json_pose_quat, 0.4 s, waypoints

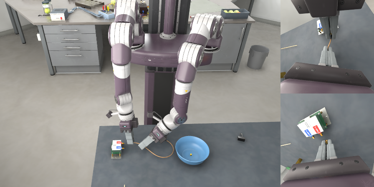R 415 -172 45, 22 14 -97, -97 15 -20, 7. L 434 -116 35, 22 -70 -67, -87 17 -46, 2. Base. Camera 1167 -94 873, -81 -4 -59, -5 100 1
{"right": {"position": [0.415, -0.172, 0.045], "rotation": [0.131, -0.652, 0.747, -0.019], "gripper": 0.007}, "left": {"position": [0.434, -0.116, 0.035], "rotation": [0.116, 0.516, -0.756, 0.386], "gripper": 0.002}, "base": [0.000, 0.000, 0.000]}

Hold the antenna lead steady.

{"right": {"position": [0.418, -0.182, 0.042], "rotation": [0.134, -0.734, 0.666, 0.001], "gripper": 0.005}, "left": {"position": [0.419, -0.124, 0.033], "rotation": [0.104, 0.555, -0.731, 0.382], "gripper": 0.005}, "base": [0.000, 0.000, -0.001]}
